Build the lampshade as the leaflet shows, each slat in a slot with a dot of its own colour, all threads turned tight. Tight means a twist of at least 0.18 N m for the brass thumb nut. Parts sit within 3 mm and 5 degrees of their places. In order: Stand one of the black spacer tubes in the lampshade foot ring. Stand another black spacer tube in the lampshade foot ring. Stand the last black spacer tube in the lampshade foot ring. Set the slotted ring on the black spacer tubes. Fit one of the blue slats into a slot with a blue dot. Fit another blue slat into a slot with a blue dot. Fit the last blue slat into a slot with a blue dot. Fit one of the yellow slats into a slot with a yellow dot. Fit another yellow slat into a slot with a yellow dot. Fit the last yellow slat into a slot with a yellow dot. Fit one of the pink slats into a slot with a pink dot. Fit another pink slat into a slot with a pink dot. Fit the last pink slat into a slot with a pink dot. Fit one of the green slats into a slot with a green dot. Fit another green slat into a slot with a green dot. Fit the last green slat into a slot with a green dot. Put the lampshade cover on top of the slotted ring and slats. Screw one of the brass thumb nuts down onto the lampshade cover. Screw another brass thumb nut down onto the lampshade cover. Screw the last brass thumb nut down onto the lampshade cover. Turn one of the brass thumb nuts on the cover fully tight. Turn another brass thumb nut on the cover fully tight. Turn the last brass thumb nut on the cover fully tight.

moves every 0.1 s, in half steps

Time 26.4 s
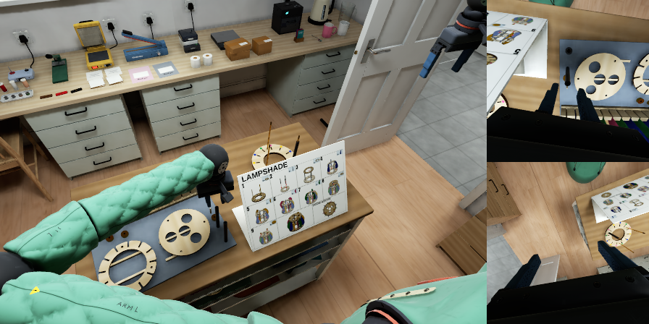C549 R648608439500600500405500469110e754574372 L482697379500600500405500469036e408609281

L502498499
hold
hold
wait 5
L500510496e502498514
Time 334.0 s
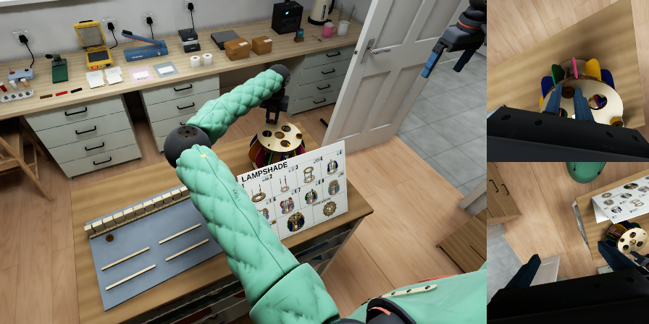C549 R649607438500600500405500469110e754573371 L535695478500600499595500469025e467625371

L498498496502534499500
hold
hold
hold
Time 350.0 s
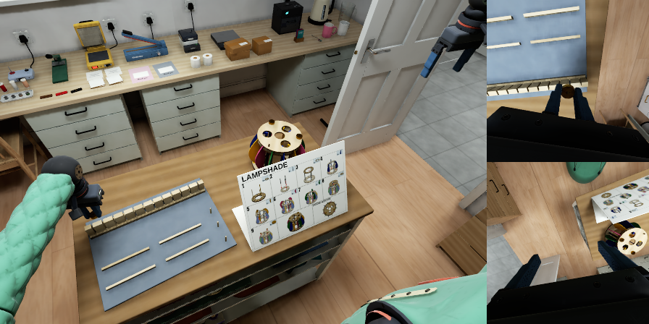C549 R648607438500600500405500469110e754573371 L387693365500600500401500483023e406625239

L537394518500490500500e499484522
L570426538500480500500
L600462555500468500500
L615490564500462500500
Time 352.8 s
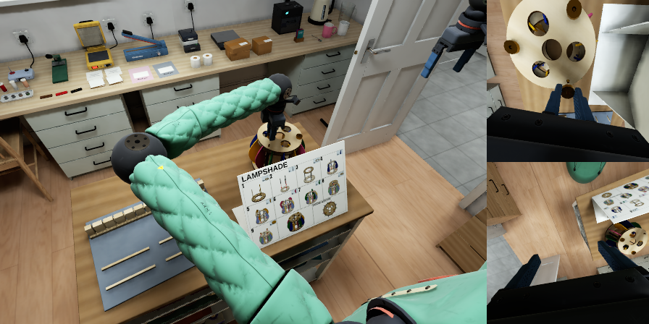C549 R649608438500600500405500469110e754574371 L531683445500600500522500402023e444614352

hold
hold
hold
hold
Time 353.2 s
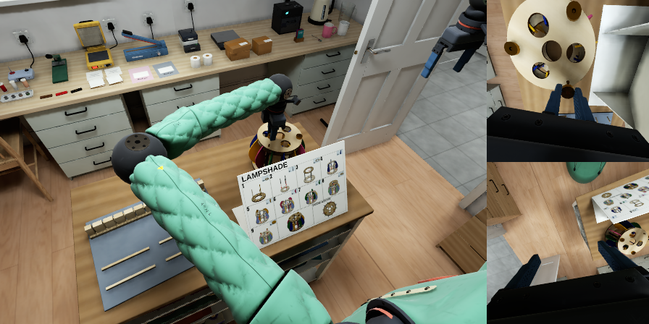C549 R649607438500600500405500469110e754574371 L531683445500600500522500402023e445614352

hold
L496498495
hold
L496498495
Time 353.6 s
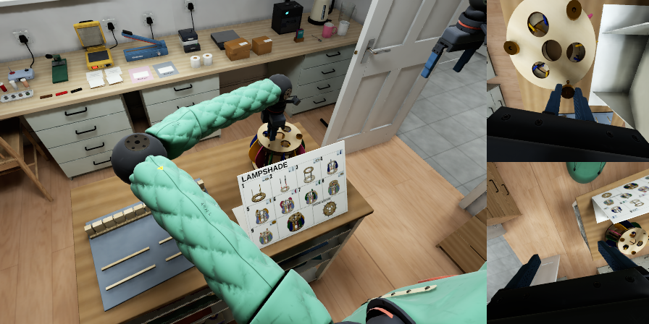C549 R649607438500600500405500469110e754574371 L531683445500600500522500402023e445614352

hold
hold
hold
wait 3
L497502497500486500500
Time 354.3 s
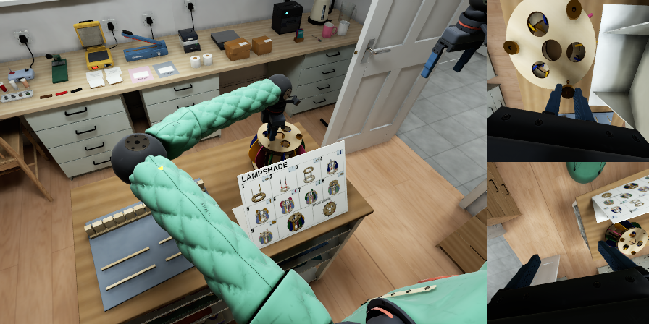C549 R649607438500600500405500469110e754574371 L531684445500600500522500402023e445614352

L496510495500474500500e509506509
L497516495500466500500
L498518496500466500500
L498524496500478500500
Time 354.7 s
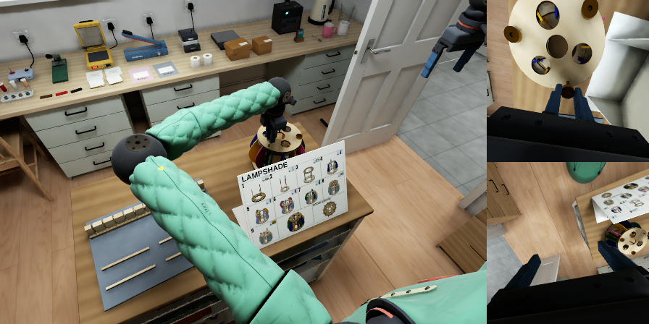C549 R649607438500600500405500469110e754574371 L530687445500600500542500409023e445615352

L498526496500492500500
L498522496
L499516498
L499512498
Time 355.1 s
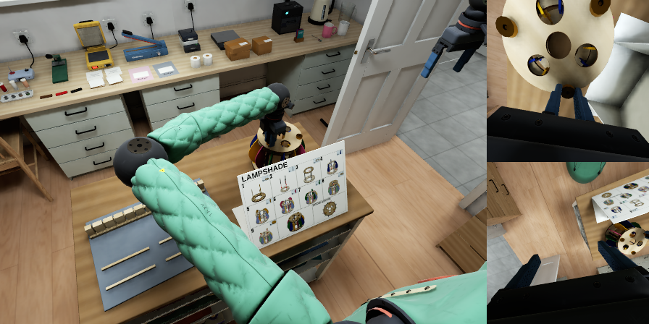C549 R649607438500600500405500469110e754574371 L530692445500600500546500411023e445618352

L498510496
L498506496
hold
hold
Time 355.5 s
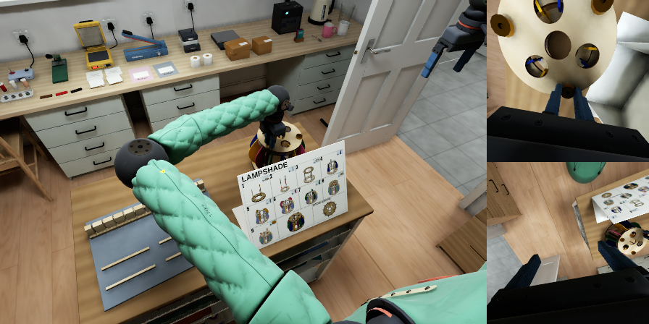C549 R649607438500600500405500469110e754574371 L530694445500600500545500411023e445619352

hold
L499498498500544500500e508502507
L499498498499588498500
L499498498501610497500e509508509
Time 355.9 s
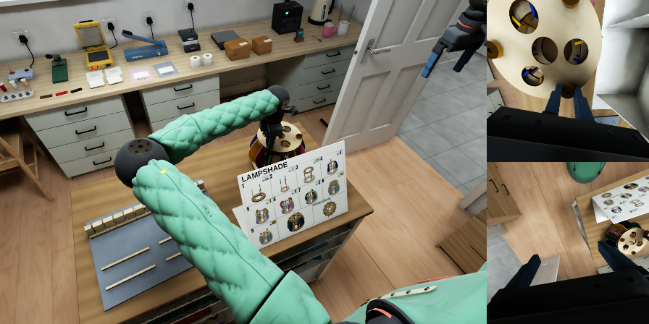C549 R649607438500600500405500469110e754574371 L530694445500600499508500400023e445619352

L499498498502614499500
L499498498500614500500
L499498498500614500500e509512509
L499498498502614499500
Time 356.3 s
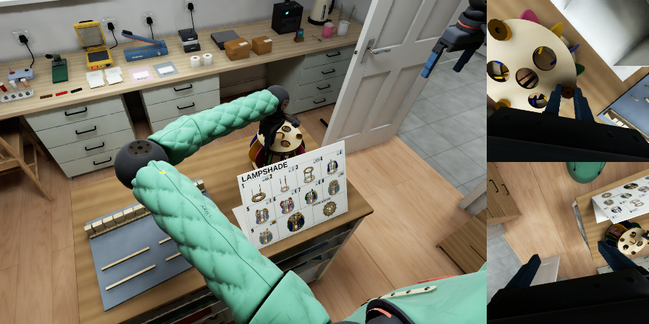C549 R649607438500600500405500469110e754574371 L530694445500600500434500425023e445620352

L499498498502612499500e509508509
L499498498500614500500
L499498498500616500500
L499498498499614498500e509514509
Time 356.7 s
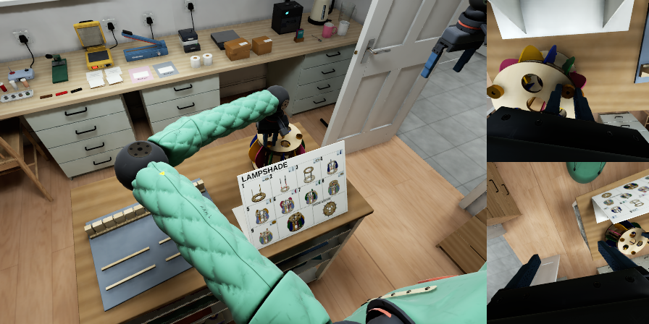C549 R649607438500600500405500469110e754574371 L530694445500600500400500497023e444621352

L499498498499612498500
L499498498502612499500e509508509
L499498498502614499500
Re489496510 L501498497502614499500e509508509
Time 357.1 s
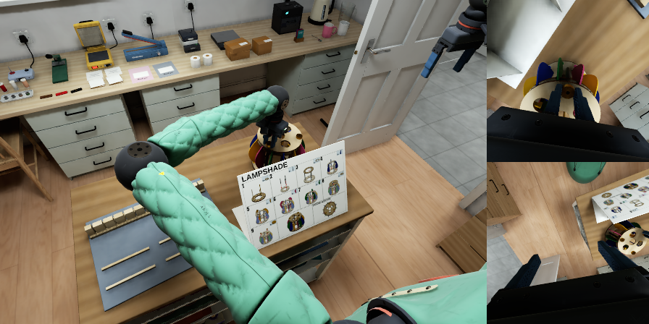C549 R649607438500600500405500469110e754573371 L530694445500600500428500570023e444621352

L501498497500612500500
L501498497500614500500e508506507
L501498497499612498500
L499498498499612498500e509510509
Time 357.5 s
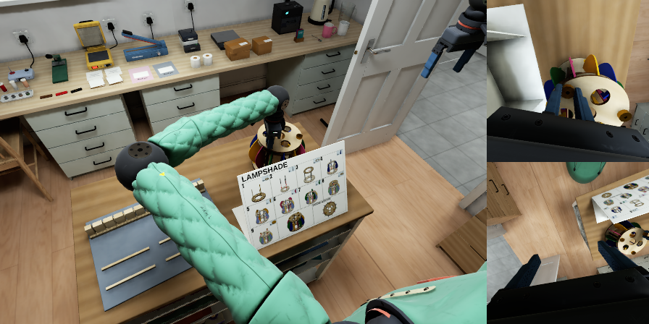C549 R649608438500600500405500469110e754574371 L530694445500600499500501600023e444621352

L499498498501612497500
L499498498502614499500e509510509
L499498498502616499500
L499498498500614500500e508506507
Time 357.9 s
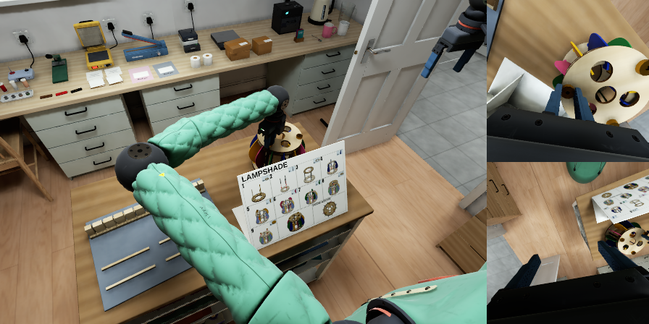C549 R649607438500600500405500469110e754573371 L530694445500600500573500569023e444622352

L499496498500614500500
L498496496502612499500e509508509
L498496496502614499500
L498496496500614500500e509508509
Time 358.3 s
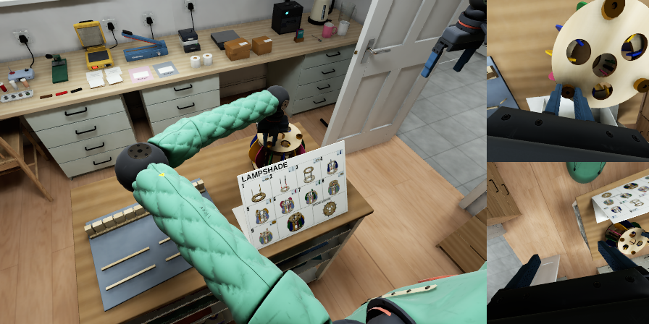C549 R649607438500600500405500469110e754573371 L530694445500600500600500495023e444622352

L498496496499614498500
L498496496499592498510e508504507
L498496496500552500500
L498496496500516500500
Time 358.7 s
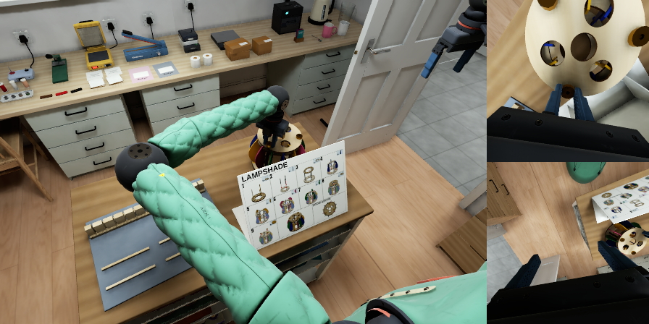C549 R649608438500600500405500469110e754574371 L530694445500600500584500446023e444622352

hold
hold
hold
hold
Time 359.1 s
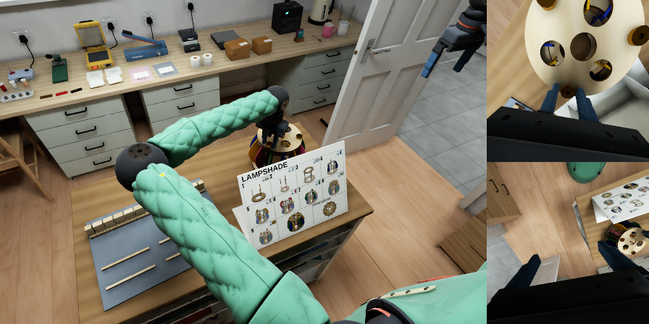C549 R649607438500600500405500469110e754574371 L530694445500600500584500446033e444622352

hold
L499498498
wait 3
L498498496500456500500
L498496496500410500500
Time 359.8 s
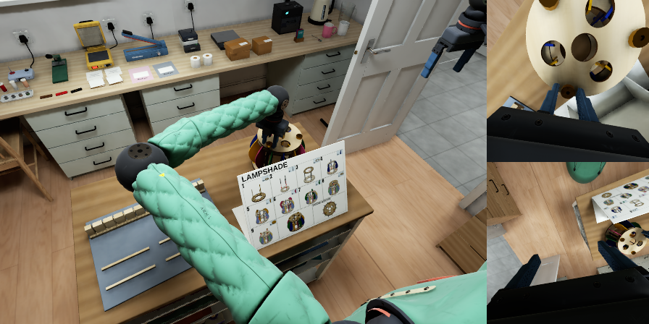C549 R649607438500600500405500469110e754574371 L530694445500600500589500454033e444622352

L498496496500388500500e509506509
L499498498500388500500
L501498497500386500500e512502512
L500500496500386500500
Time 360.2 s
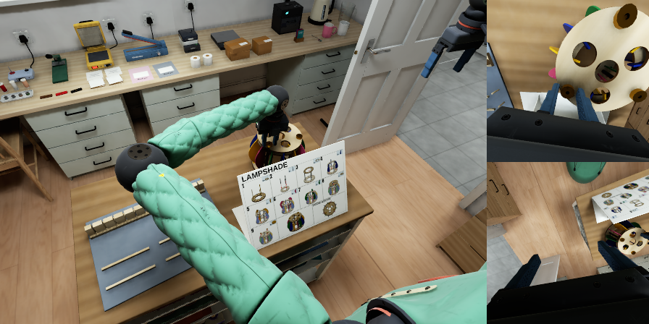C549 R649608438500600500405500469110e754574371 L530694445500600500595500532033e444622352

L498496496500386500500e509504509
Re491494513 L499496498500388500500
L499496498500386500500e512500512
L498502496500384500500
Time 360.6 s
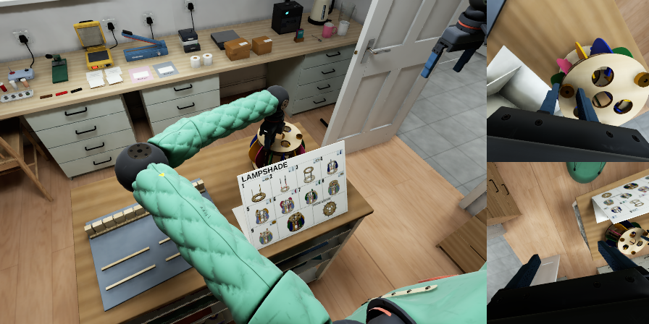C549 R649608438500600500405500469110e754574371 L530695445500600500542500591033e444622352

L499492498500388500500
L498496496500388500500e509504509
L498498496500386500500
L498498496500388500500e512498512
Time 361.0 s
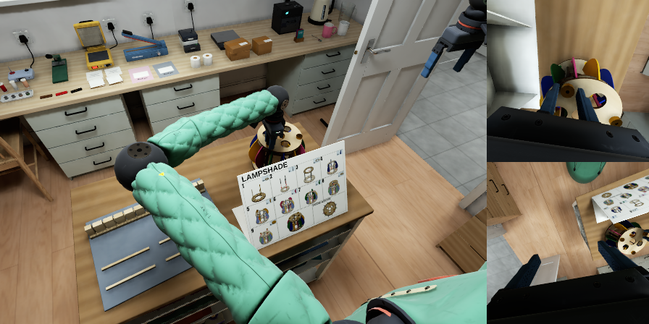C549 R649607438500600500405500469110e754573371 L530694445500600500463500593033e444621352

L498498496500388500500
L499494498500388500500
L498496496500386500500e509506509
L498498496500386500500
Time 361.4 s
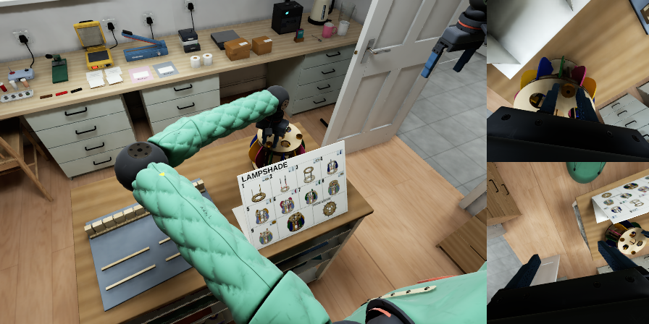C549 R649607438500600500405500469110e754574371 L530694445500600500408500538033e444621352

L498496496500388500500e512500512
L498498496500386500500
L499496498500388500500e509506509
L499498498500388500500e509506509
